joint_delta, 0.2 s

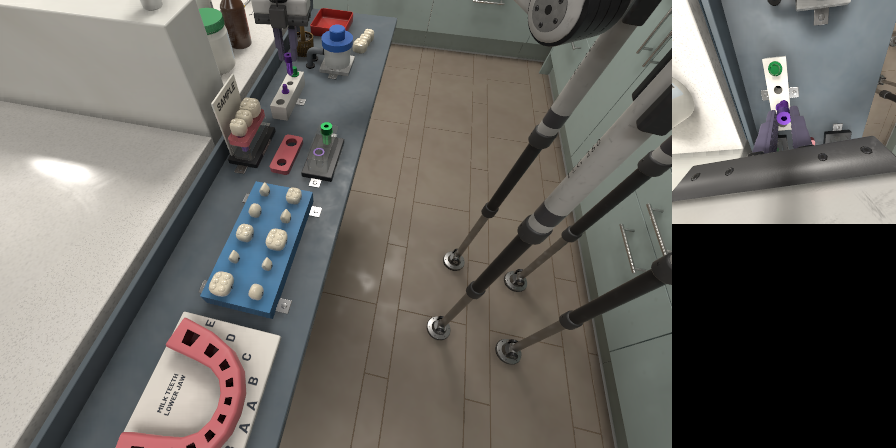R joints 47 98 -90 99 98 -89 -53, 757 28 982, 0 1 -100, -96 -27 0, 18. Torso joints 675. Base. Camera 378 669 1403, 21 -50 -84, -93 -37 -1

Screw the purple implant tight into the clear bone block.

R486498523546504484286492
